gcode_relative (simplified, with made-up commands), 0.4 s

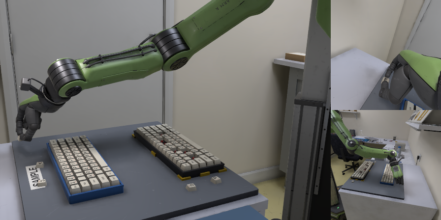R 427 -710 49, 27 -25 -93, -48 -87 10, 4, tips 18 32 107, 19 58 108, 6 44 69, -10 41 61. Base. Camera 1012 -24 364, -86 -43 -28, -44 90 1

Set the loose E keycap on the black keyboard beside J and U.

G91 G1 X8.0 Y27.8 Z1.6 A-2.8 B0.1 C8.6 S0.0
